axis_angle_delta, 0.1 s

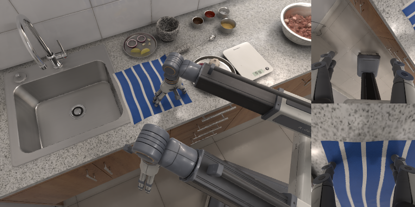R 706 -202 18, 0 -1 -100, 71 70 0, 126, tips 0 -75 146, 12 74 147, -12 74 147. L 642 144 180, 0 0 -100, 0 -100 0, 126, tips 0 75 145, 12 -74 147, -12 -74 147. Camera 578 261 858, 19 -43 -88, -93 -37 -1

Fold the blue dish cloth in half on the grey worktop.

right position: 0.0 0.0 -0.3
left position: 0.0 0.0 0.0
